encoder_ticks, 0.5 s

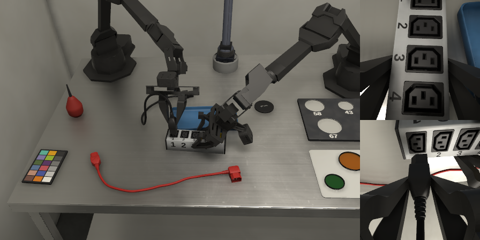R joints 51 24 88 -34 48 67, 462 -105 102, 58 5 -82, -6 100 2, 21. L joints 45 46 65 36 43 115, 454 -37 26, 6 -63 -78, -100 -4 -5, 50. Camera 1181 110 762, -73 -19 -66, -20 98 -6
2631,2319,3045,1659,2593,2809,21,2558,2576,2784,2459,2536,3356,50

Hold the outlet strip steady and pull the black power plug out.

2625,2322,3032,1693,2606,2777,17,2558,2576,2784,2459,2536,3356,45
